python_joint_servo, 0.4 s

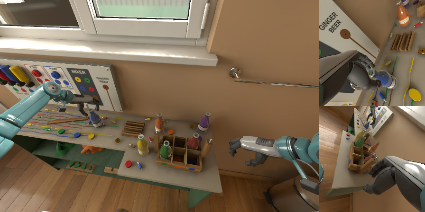R joints 10 71 -16 130 74 -58 -10, 360 -261 192, 0 0 -100, 62 78 0, 35, tips 15 22 124, 21 72 125, 4 72 125. L joints 49 54 -37 57 89 -61 -50, 550 466 138, 1 0 -100, -83 56 0, 45, tips 15 -17 124, 21 -77 125, 4 -77 125. Torso joints 379. Base. Camera 127 12 640, 72 10 -69, 14 -99 0
right.servo_j([0.167, 1.231, -0.277, 2.275, 1.300, -1.019, -0.172])
right.gripper.move(0.035)
right.move_thumb(0.015, 0.022, 0.124)
right.move_index(0.021, 0.072, 0.125)
right.move_middle(0.004, 0.072, 0.125)
left.servo_j([0.862, 0.937, -0.652, 0.993, 1.561, -1.060, -0.870])
left.gripper.move(0.045)
left.move_thumb(0.015, -0.017, 0.124)
left.move_index(0.021, -0.077, 0.125)
left.move_middle(0.004, -0.077, 0.125)
torso.move(0.379)
base.move(0.000, 0.000, 0.000)

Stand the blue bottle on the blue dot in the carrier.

right.move_thumb(0.016, 0.021, 0.124)
right.move_index(0.021, 0.073, 0.126)
left.servo_j([0.862, 0.937, -0.652, 0.993, 1.560, -1.060, -0.870])
left.gripper.move(0.035)
left.move_thumb(0.016, -0.022, 0.124)
left.move_index(0.021, -0.072, 0.125)
left.move_middle(0.004, -0.072, 0.125)
